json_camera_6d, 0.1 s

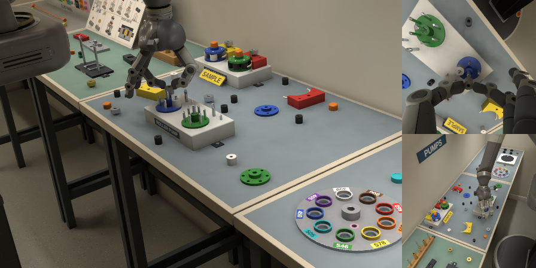R -81 -118 1436, 9 89 44, -96 -3 26, 14, tips 0 -20 158, 30 95 176, 0 17 160, -30 98 175. Base. Camera 602, -10 -89 -44
{"arm": {"position": [-0.081, -0.118, 1.436], "rotation": [-0.247, 0.446, -0.860, -0.965, -0.031, 0.261], "gripper": 0.014, "thumb": [0.000, -0.020, 0.158], "index": [0.030, 0.095, 0.176], "middle": [0.000, 0.017, 0.160], "ring": [-0.030, 0.098, 0.175]}, "base": [0.000, 0.000, 0.000]}

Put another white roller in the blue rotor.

{"arm": {"position": [-0.081, -0.109, 1.440], "rotation": [-0.246, 0.447, -0.860, -0.965, -0.030, 0.260], "gripper": 0.000, "thumb": [0.000, -0.013, 0.154], "index": [0.030, 0.095, 0.176], "middle": [0.000, 0.005, 0.154], "ring": [-0.030, 0.099, 0.175]}, "base": [0.000, 0.000, 0.000]}
